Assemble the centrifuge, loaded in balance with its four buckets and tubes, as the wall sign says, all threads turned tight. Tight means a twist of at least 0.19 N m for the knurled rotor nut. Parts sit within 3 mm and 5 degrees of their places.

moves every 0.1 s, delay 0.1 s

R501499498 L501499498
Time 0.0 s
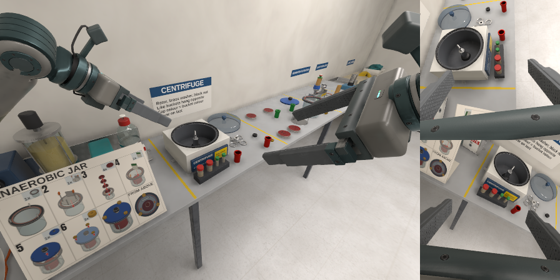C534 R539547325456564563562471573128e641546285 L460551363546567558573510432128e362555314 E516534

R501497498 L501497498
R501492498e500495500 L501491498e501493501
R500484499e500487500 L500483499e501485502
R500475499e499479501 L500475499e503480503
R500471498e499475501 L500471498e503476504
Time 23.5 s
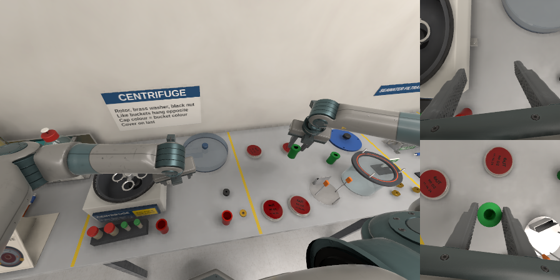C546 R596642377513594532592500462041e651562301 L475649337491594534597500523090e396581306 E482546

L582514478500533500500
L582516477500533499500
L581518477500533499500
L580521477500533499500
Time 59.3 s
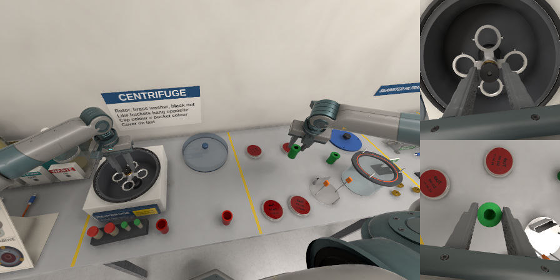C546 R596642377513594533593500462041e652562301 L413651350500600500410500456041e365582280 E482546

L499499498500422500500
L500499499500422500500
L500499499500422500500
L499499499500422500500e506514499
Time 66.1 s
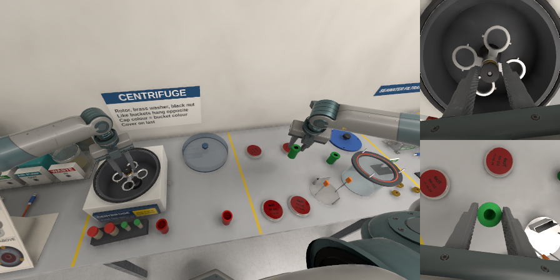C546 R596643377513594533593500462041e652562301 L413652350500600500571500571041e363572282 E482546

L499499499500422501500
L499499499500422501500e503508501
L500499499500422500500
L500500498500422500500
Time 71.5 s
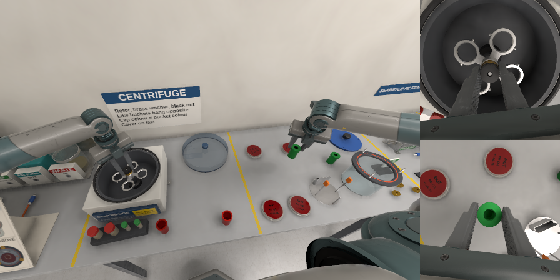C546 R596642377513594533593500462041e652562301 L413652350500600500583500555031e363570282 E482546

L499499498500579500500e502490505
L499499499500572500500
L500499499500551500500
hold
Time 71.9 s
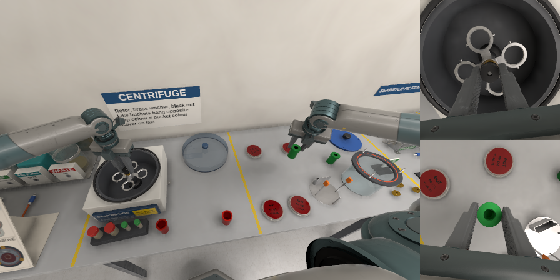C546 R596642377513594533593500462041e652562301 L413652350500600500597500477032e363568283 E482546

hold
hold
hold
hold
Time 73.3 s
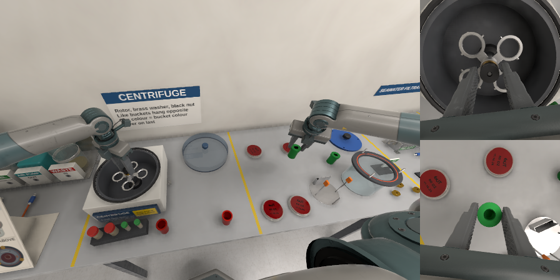C546 R595642377513594533593500463041e651562301 L414651350501600500592499461041e363567283 E482546

R454474496500492500500 L526474489503502499500
R437475495500490500500 L546479481504503497511
R426478495500489500500e466529545 L564488475505504496500
R420482495500489500500e459529551 L573494472505505496509
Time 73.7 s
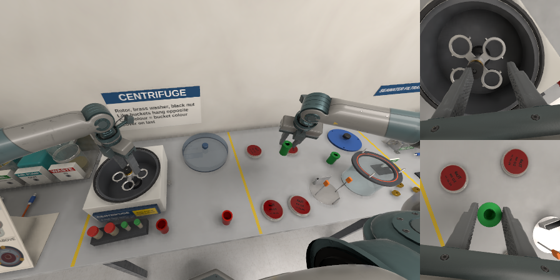C546 R578634376509594534596500472041e645568310 L425644346502600503591499459060e363565285 E482546

R418485495500488500500 L577500470506506496500
R418487494500488500500 L577503469506506496510
R417488493500488500500 L578506469506505495500
R416489493501488500500 L578507469506505495509
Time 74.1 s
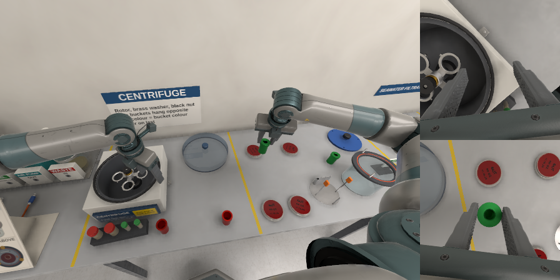C546 R552630374505594534599500485041e629577326 L450645337507599510588499453079e371569291 E482546

R416491493501488500500 L578508469506505495500
R416492493500488500500e430514545 L577509469506505495500
R416493493500488500500e430501543 L577510470506505496500
R416493493500488501500e430489540 L577512470506506496500
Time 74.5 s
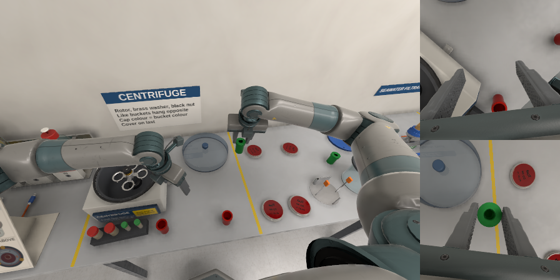C546 R526628372501594535600500498041e607582341 L476648328512598516586498448088e385576300 E482546

R416494493500488501500e430485536 L577513469506506496500
R417495493500488501500e428489530 L577514469506505496503
R417495493501488500500e426494525 L575516470507505496500
R417496493501488500500e425498519 L572519472507505496500
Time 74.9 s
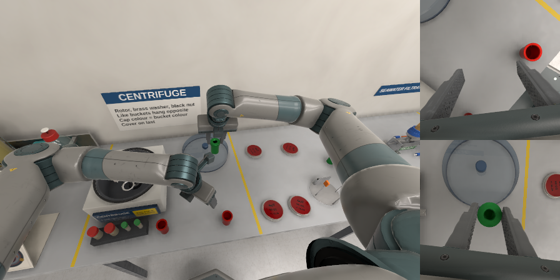C546 R499627370496594534599500511041e584579352 L501653319516596522582499443091e405586308 E482546

R416497493501488501500e425499514 L560522476506504496500
R416497493500488501500 L546522481505504497500
R416498493500488501500 L528516487
R415498492500488501500 L514508493
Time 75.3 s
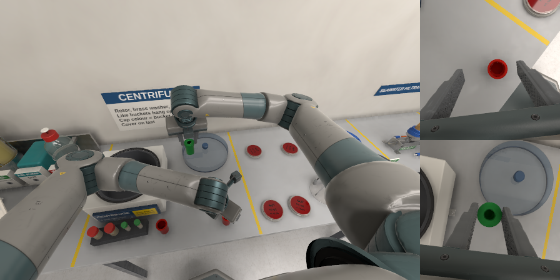C546 R472626369492594534597500524041e560578356 L517660313520594527580500440091e421595309 E482546

R415499492501488501500
R416500492501488501500
R416501493501488501500
R417502493501488500500
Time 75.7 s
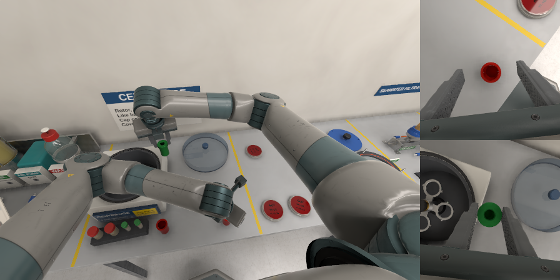C546 R445627366487594532593500537041e537577354 L519661312521594527579500439091e422595309 E482546

R417504493501488501500
R420508493501488501500
R430516494500489501500
R445525495500491501500
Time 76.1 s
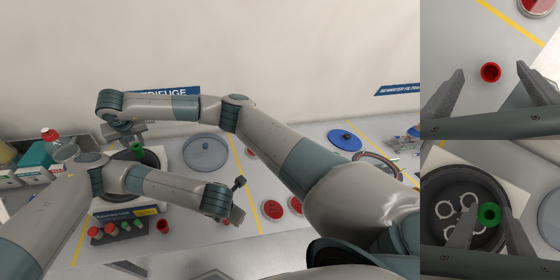C546 R420630364484594530588500548041e515575348 L519661312521594527579500439091e423595309 E482546

R466533497
R484535499501497501500
R495527500
hold
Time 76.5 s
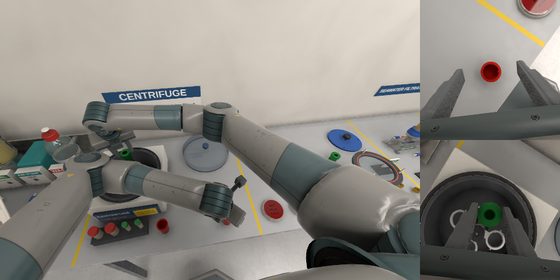C546 R411640364482594530585500553041e508580343 L519661312521594527579500439091e423595309 E482546

R501505499
hold
hold
hold
hold
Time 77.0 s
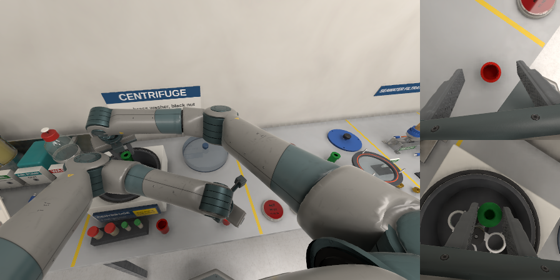C546 R411642364481594530585500553041e508581343 L519661312521594527579500439091e423595309 E482546

hold
R502499499 L501500500
hold
R502499499
L501499499
L501499499
hold
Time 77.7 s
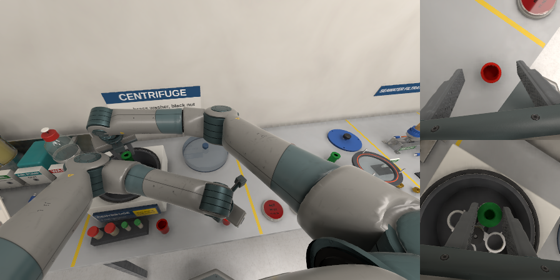C546 R411642364481594530585500553041e509581343 L519661312521594527579500439091e423595309 E482546

hold
R501504499 L501508499500500500473
R501509498 L501517500500500500471
R501513498 L501524500
R500514498 L500524500
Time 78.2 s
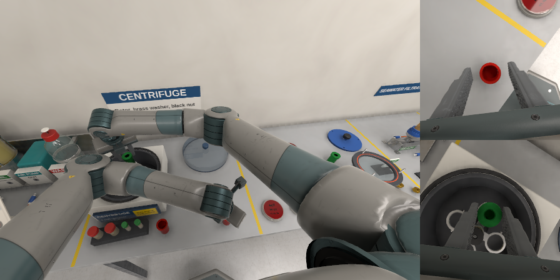C546 R411644364481594530585500553041e509582343 L519665313521594527579500439062e423598308 E482546

R500517498 L500520499
R500522499 L500515499
R501525499 L500509499
R501526499
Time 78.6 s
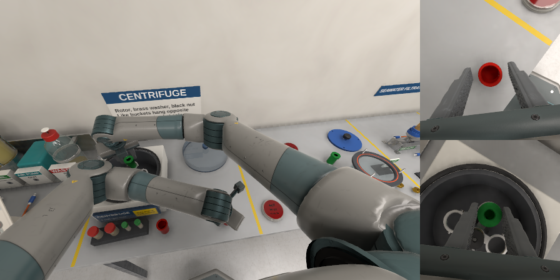C546 R411651364482594530585500553041e509586341 L519671313521594527579500439062e423601307 E482546

R501523498
R501518498
R500510499
R500504499
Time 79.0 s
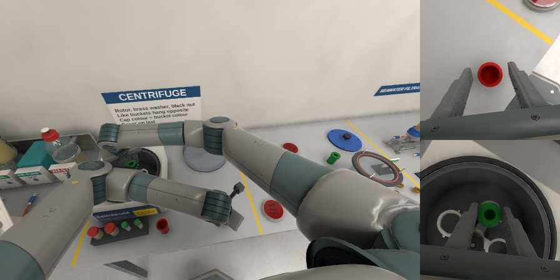C546 R411658364481594530585500553041e509589340 L519671312521594527579500439062e423601307 E482546

hold
L500500499500500500460
L500500499500500500460
L500500499500500500460
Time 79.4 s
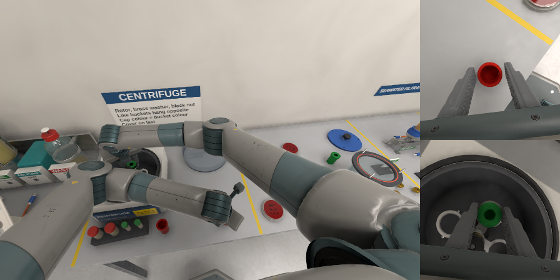C546 R411658364481594530585500553041e508589340 L519671313521594527579500439041e422601307 E482546

L500499499500500500490
L500499499500500500490
L500499499500500501490
hold
hold
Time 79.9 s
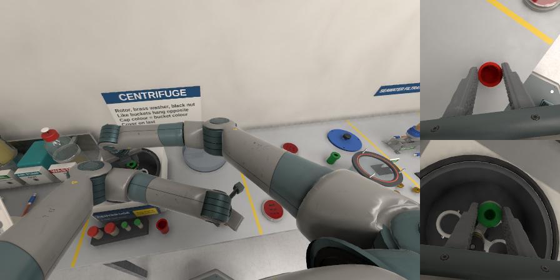C546 R411658364481594530585500553041e509589340 L519671312521594527579500439041e423601307 E482546

hold
hold
hold
R501500499500500500510
hold
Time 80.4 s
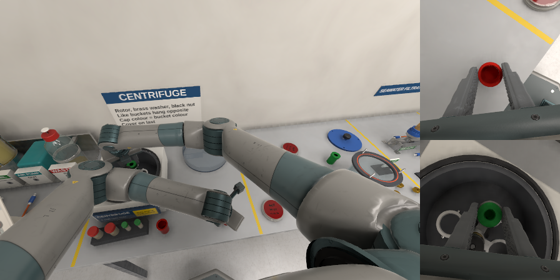C546 R411658364481594530585500553049e509589340 L519671312520594527579500439041e423601307 E482546

hold
hold
R500491499
R500478499
R510465500500503500500
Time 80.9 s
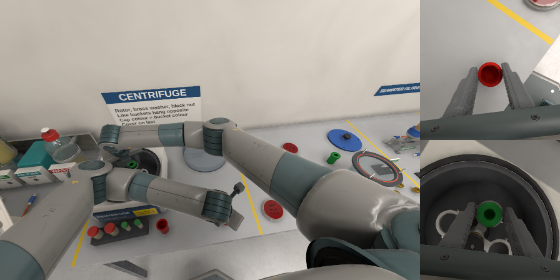C546 R411657364481594530585500553051e509588340 L519671312520594527579500439041e423601307 E482546

R527459502500508500500
R548461505500514500503
R567468507500519500500
R579475508500522499500
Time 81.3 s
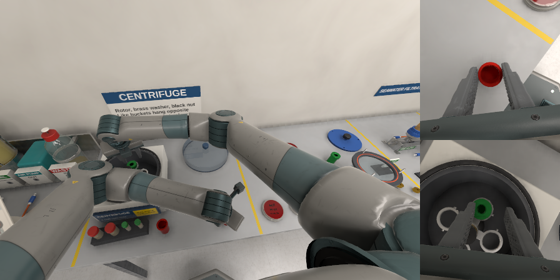C546 R420646365484593532589500545054e518584346 L519671313520594527579500439041e423601307 E482546

R586481508500523499500
R588485508499524499500 L499492500500498500500
R589488508499524499500 L497478501500494500500
R589489508500524499500e566493512 L486463504500488500500
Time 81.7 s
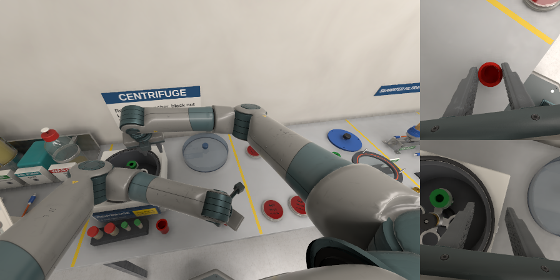C546 R446640368492594534598501521054e538585352 L519670313520594527580500440041e422600307 E482546

R589491508500524499500e567487510 L471452509500480500500
R590492508500524499503e569478509 L454449515500473500500
R590493507499524499500e570477505 L441451519500468500500
R589494507499524499500e570481500 L433455521501467500500
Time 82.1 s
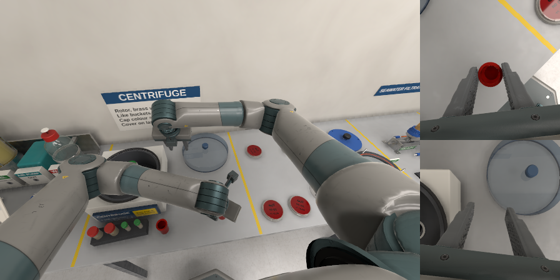C546 R475637371501593536600501495057e561580355 L509656316514594530591499459041e415594308 E482546

R589494507499524499500e570476497 L428460522501466501500
R589495506499524499500e569478492 L426464522500466501500e451470493
R590495506500524499500e569482487 L424467523500466501500e449464491
R589496506500523499503e568488482 L423469523500466501500e448460488
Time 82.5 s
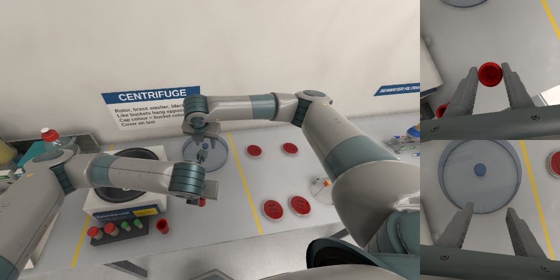C546 R503635374510594533595501469057e584573353 L487643323502594533600499495041e399585306 E482546

R589497506500523499500e567492477 L422472523500466501500e448454486
R588497506500523499500e565493474 L422475522500466501500e450460481
R588498505500524499500e564493470 L421477523500466500500
R588498505500524499500e560490468 L421479522500466500500
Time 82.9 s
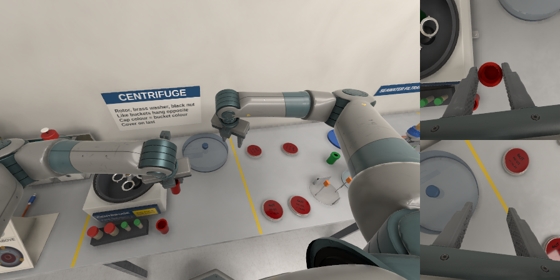C546 R532635377519594530584500446060e606570345 L462635331489594532595500533041e383573300 E482546

R587498505500524499500 L420482522500467500500e456471472
R587498506500523499503 L419484522501467501500e461470473
R587499505500523499500 L419487522501466501500e466474474
R587500505500523500500 L420491522500466501500
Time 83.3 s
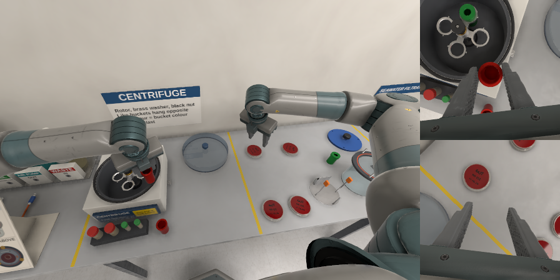C546 R560634380526594524567500426063e625566334 L436629339479594525576500565041e370564291 E482546

R587501505500523500500 L420497522500466500500
R587501505500523499500 L423507520500467500500
R587502505500523499500 L430521517501467501500
R586503505500523499500 L445532513501473501500
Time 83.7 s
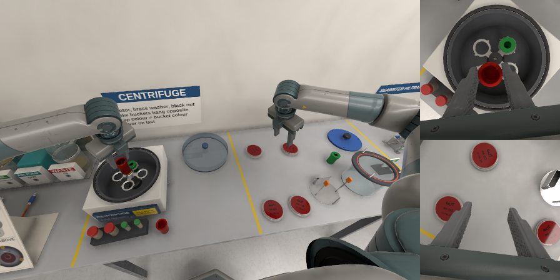C546 R588635382531594516546499411063e638563321 L411629346471594515546500589041e362563283 E482546

R587504505501524499500 L466539507501482501500
R586505505501523499500 L484534503501490501500
R587506504501523499500
R586507504501523500500e511493485 L499510499
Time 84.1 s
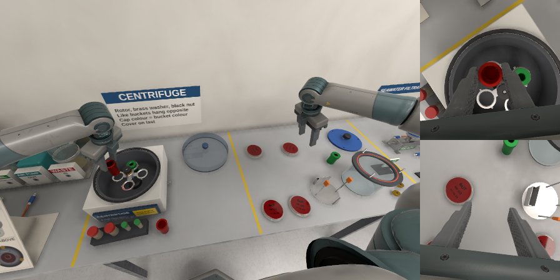C546 R616637384535594507521499402063e645561312 L400640349467594509527500596041e362569282 E482546

R585509504501523500500
R584512505501523499500
R582517505501523499500
R574525504500522499500
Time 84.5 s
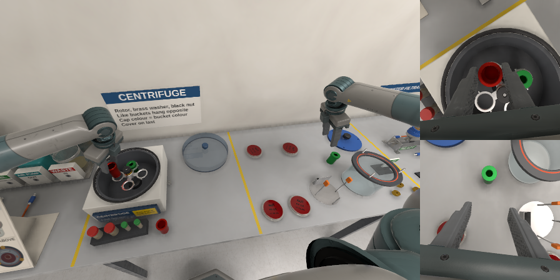C546 R643641387535594498496499400063e647560309 L400642349467594509526500596041e362570282 E482546

R560536503500519499500
R541543502501514499500
R522546500
R508537499
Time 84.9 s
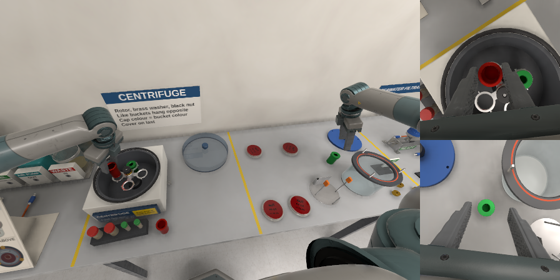C546 R663652388534594490475499403063e644565313 L400642349467594509526500596041e362570282 E482546

R501523499501501499500
hold
hold
hold
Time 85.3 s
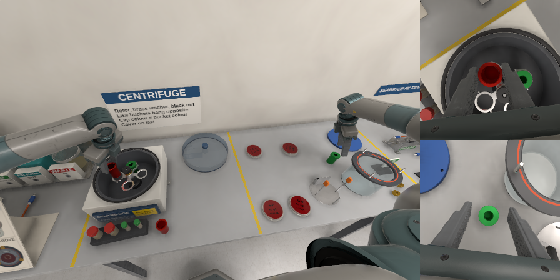C546 R664660388534593490473500404063e643567314 L400642348467594509526500596041e362570282 E482546

hold
hold
hold
R498498498 L499499498
R497498498 L498498498
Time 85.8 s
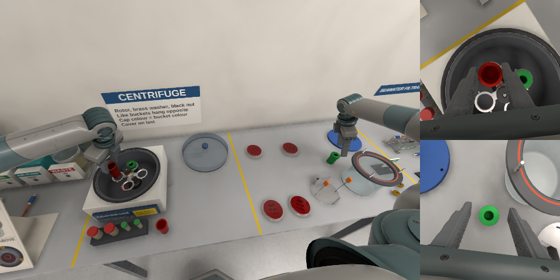C546 R664660388534593491473500404063e643567314 L400642349467594509526500596041e362570282 E482546

hold
hold
hold
R498508499 L500505499
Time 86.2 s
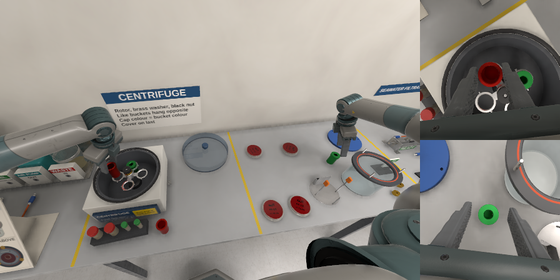C546 R663660388534593491473500404063e643567314 L399642348467594509526500596041e362570282 E482546

R498517499 L500511499
R498523499 L500514499500501500500
R498522499 L500515499
R498519499 L500518499
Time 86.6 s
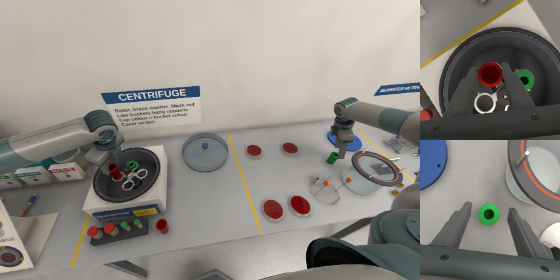C546 R663667388534593490473500404063e641570315 L399645349467594509527500596041e362572282 E482546

R499514499 L500522498
R500508498500500500500 L500526498
L499527499
L499524499
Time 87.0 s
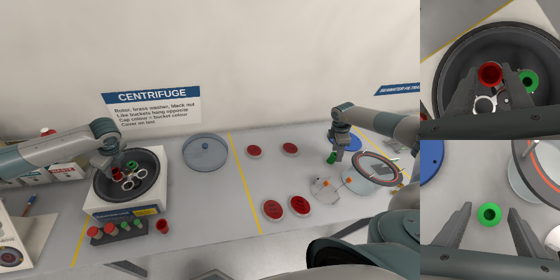C546 R663671388534593490473500404063e640572316 L400653348467594509527500596041e363576281 E482546

L500518499
L500511498
R499498499
hold
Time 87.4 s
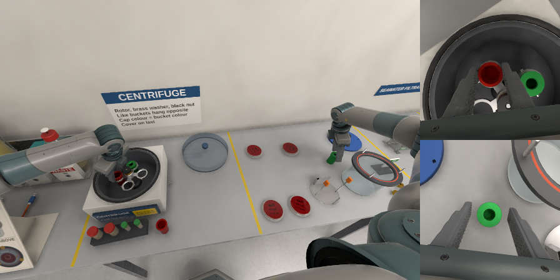C546 R663671388534593490473500404063e640572316 L400658348467594509527500596041e364579281 E482546

R499498499500500500460
R499498499500500500460
R499498499500500500460
hold
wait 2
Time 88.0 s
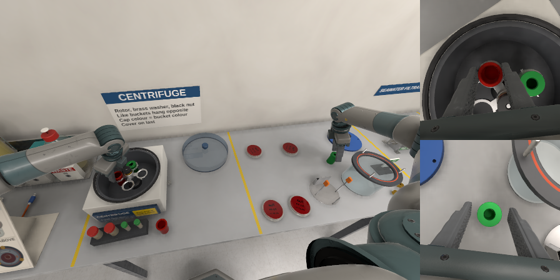C546 R663671388534593490473499404051e640572317 L400658349467594509527500596041e364579281 E482546

R499499499500500500460
R499499498500500500490
R499499498500500500490
R499499498500500500490
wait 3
R500499499
hold
